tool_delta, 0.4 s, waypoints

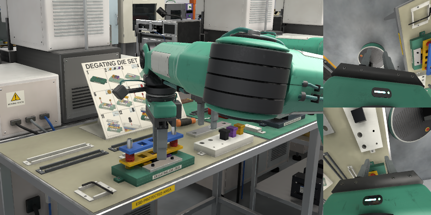R 153 407 1280, 1 100 0, 65 -1 -76, 46. L 0 342 870, 0 100 0, -20 0 98, 35. Base. Camera 522, 0 27 96, 100 -1 0

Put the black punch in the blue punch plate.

R621477508500500492500 L499500500 B500500500
